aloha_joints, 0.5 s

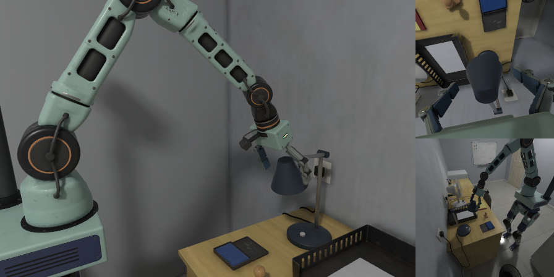R joints 2 29 -6 106 24 22 -34, 625 -41 279, 43 5 -90, -13 99 0, 138. Torso joints 425. Camera 37 -665 613, 45 85 -26, 88 -48 -3
[0.028, 0.499, -0.110, 1.842, 0.412, 0.391, -0.592, 1.00, 0.425]

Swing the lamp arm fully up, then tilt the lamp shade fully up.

[0.052, 0.607, -0.070, 1.793, 0.435, 0.322, -0.614, 1.00, 0.425]
